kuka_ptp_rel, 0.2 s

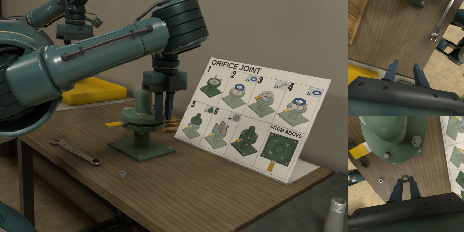R joints 114 16 -105 96 -68 81 -25, 430 -20 136, 1 -1 -100, 99 17 1, 18. L joints 125 86 -86 132 -60 115 -8, 256 333 223, 0 0 -100, -88 -48 0, 40. Torso joints 291. Base. Camera 53 -894 412, 41 87 -28, 91 -40 8

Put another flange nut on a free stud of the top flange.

R: PTP_REL {A1 2.20, A2 -2.90, A3 4.05, A4 0.06, A5 2.30, A6 2.64, A7 -3.38}
R: GRIP(12.2)
L: GRIP(40.6)
